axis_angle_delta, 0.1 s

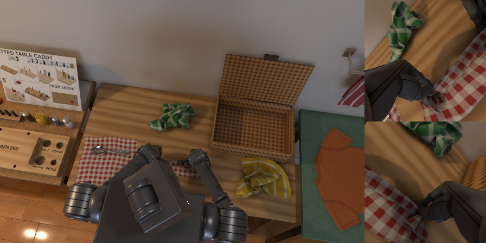R 419 -85 20, -26 -2 -97, 96 7 -26, 0, tips 15 40 104, 20 46 107, 4 35 103, -11 39 102, -23 40 92. L 405 89 31, -26 2 -97, -96 7 26, 0, tips 14 -34 105, 19 -43 106, 6 -39 105, -11 -38 103, -24 -40 92. Base. Camera -71 -96 1420, 45 6 -89, 15 -99 1

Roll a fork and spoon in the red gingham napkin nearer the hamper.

right position: 0.4 0.0 0.0; thumb: -0.2 -1.0 0.0; index: -0.2 0.5 -0.1; middle: 0.0 1.5 0.2; ring: 0.0 1.3 0.0; little: -0.1 1.3 0.1
left position: 0.4 0.0 0.0; thumb: -0.1 0.3 -0.2; index: -0.1 -0.8 0.0; middle: -0.2 -1.1 0.0; ring: 0.0 -1.4 0.0; little: -0.1 -1.3 0.1
base: 0.0 0.0 0.0
